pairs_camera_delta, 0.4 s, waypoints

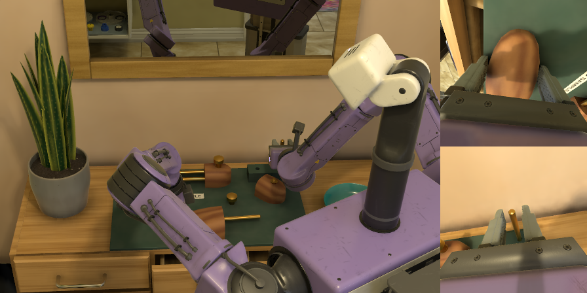R 164 -3 1845, -8 -30 95, 100 -2 8, 30. L -87 197 1706, 23 77 59, -14 -57 81, 85. Base. Camera 1173, 3 -82 -58

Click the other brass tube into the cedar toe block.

R: position x=+0 y=-1 z=-1 grip=-30 | L: position x=+0 y=+0 z=+0 rotation rx=-0.1 ry=+0.0 rz=+0.0 grip=-10 | base forward=+0 left=+0 turn_left=+0.0
